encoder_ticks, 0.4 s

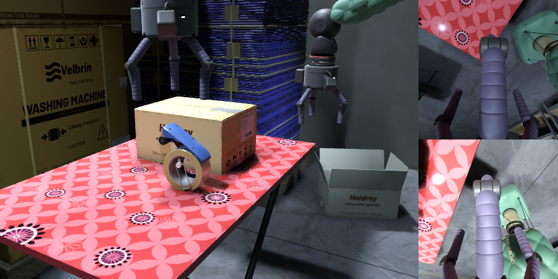R joints -15 41 8 77 -22 61 27, 602 -55 145, 0 0 -100, 0 -100 0, 102. L joints 21 9 -1 95 -20 70 -15, 443 439 283, 0 0 -100, 0 -100 0, 102. Torso joints 120. Camera -102 693 392, 82 -49 -29, -51 -86 0
1874,2514,2139,2927,1795,2743,2359,102,2285,2148,2040,3132,1822,2848,1876,102,120

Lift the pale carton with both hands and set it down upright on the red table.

1910,2515,2139,2922,1877,2696,2330,102,2267,2187,2040,3092,1857,2858,1957,102,120
